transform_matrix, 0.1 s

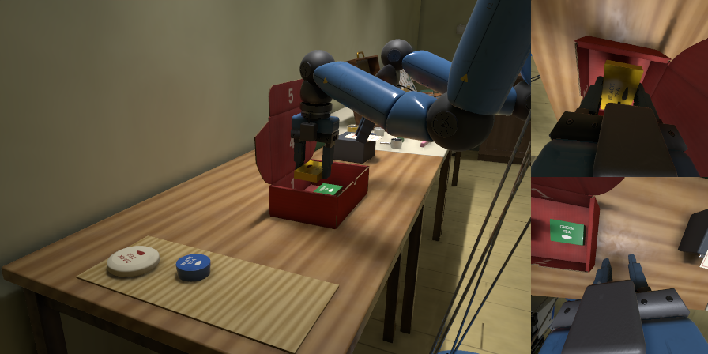R 435 -200 139, 34 0 -94, 33 -94 12, 32. L 470 58 109, 4 -1 -100, 100 0 4, 55. Base. Camera 119 913 396, 46 -83 -31, -88 -48 -2
right matrix: 0.879 0.332 0.342 0.435 0.352 -0.936 0.002 -0.200 0.321 0.118 -0.940 0.139; gripper: 0.032
left matrix: -0.003 0.999 0.038 0.470 1.000 0.004 -0.014 0.058 -0.014 0.038 -0.999 0.109; gripper: 0.055
base: 0.000 0.000 0.000

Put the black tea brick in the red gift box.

right matrix: 0.879 0.332 0.342 0.435 0.352 -0.936 0.003 -0.200 0.321 0.118 -0.940 0.139
left matrix: -0.003 1.000 0.001 0.476 1.000 0.003 -0.001 0.040 -0.001 0.001 -1.000 0.072; gripper: 0.053
